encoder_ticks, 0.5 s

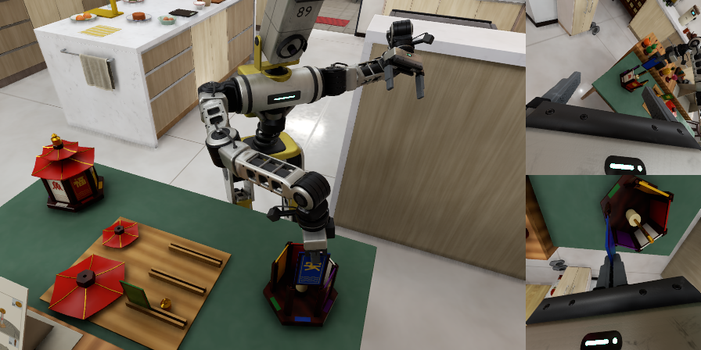R joints 92 13 -76 37 -94 94 137, 626 -146 290, 7 15 -99, -92 39 0, 3. L joints 109 105 -52 134 -64 79 39, 304 311 496, 74 -32 -59, -15 -94 32, 110. Torso joints 455. Base. Camera 1049 -472 953, -71 31 -63, 37 93 3
3099,2199,1186,2471,979,3113,3608,3,3284,3238,1458,3575,1317,2946,2496,110,455,0,0,2048

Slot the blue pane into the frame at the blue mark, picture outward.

3085,2202,1185,2474,979,3103,3611,0,3284,3238,1457,3575,1317,2946,2495,110,455,0,0,2048
